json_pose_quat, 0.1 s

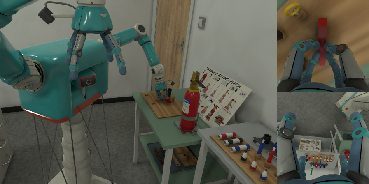R 418 -372 538, 0 0 -100, 0 100 0, 126, tips 0 -73 123, 72 0 123, 0 72 123, -72 0 123. L 358 524 39, 25 5 -97, 75 -65 16, 17, tips 0 13 125, 17 0 122, 0 -18 124, -15 0 122. Base. Camera 682 -753 683, -34 84 -42, 92 39 4
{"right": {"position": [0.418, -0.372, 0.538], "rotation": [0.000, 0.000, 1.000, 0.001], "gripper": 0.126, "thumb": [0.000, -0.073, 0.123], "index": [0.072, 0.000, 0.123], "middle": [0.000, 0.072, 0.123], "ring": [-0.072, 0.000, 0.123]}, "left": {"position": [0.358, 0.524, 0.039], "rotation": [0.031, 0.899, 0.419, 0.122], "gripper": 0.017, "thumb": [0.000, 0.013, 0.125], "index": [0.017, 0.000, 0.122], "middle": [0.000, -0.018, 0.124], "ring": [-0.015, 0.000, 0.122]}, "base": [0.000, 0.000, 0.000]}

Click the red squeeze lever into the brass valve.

{"right": {"position": [0.420, -0.370, 0.538], "rotation": [0.000, 0.000, 1.000, 0.000]}, "left": {"position": [0.359, 0.526, 0.030], "rotation": [0.031, 0.900, 0.420, 0.116], "gripper": 0.002, "thumb": [0.000, 0.005, 0.123], "index": [0.020, 0.000, 0.123], "middle": [0.000, -0.016, 0.123], "ring": [-0.013, 0.000, 0.123]}}
